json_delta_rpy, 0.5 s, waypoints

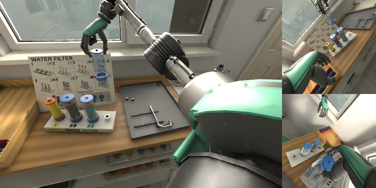R 606 -311 328, 0 0 -100, 28 96 0, 49, tips 15 15 124, 23 79 125, 6 79 125, -10 42 56, -22 42 51. L 497 154 261, -1 0 -100, -58 81 0, 50, tips 15 -14 124, 21 -79 125, 4 -79 125, -12 -80 122, -27 -82 109. Base. Head -45 37. Camera 94 -62 541, 52 -57 -64, -71 -70 5

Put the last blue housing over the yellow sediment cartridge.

{"right": {"position": {"x": 39.0, "y": 198.3, "z": 6.9}, "rotation": {"roll": 0.0, "pitch": 0.0, "yaw": 1.1}, "grip": 0.36, "thumb": {"thumb_x": 1.0, "thumb_y": 18.0, "thumb_z": -3.0}, "index": {"index_x": -0.9, "index_y": -7.8, "index_z": -0.9}, "middle": {"middle_x": -0.1, "middle_y": -9.9, "middle_z": -2.0}, "ring": {"ring_x": -0.2, "ring_y": 0.2, "ring_z": -0.1}, "little": {"little_x": 0.4, "little_y": 0.0, "little_z": -0.2}}, "left": {"position": {"x": -0.2, "y": 0.1, "z": 0.1}, "thumb": {"thumb_x": 0.1, "thumb_y": 0.2, "thumb_z": 0.0}, "index": {"index_x": 0.0, "index_y": 0.1, "index_z": 0.0}, "middle": {"middle_x": 0.0, "middle_y": -0.6, "middle_z": -0.3}, "little": {"little_x": -0.3, "little_y": -0.6, "little_z": -0.2}}, "base": {"forward": 0.0, "left": 0.2, "turn_left": 0.0}}
